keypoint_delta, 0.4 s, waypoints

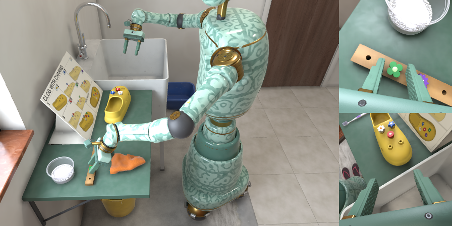R -216 726 1395, -21 74 -64, -95 0 31, 60. L -322 909 732, -57 81 -15, -26 -1 96, 36. Base. Camera 939, 0 64 77, 100 0 0

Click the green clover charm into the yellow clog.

R500500500 L500501500509499465490499535
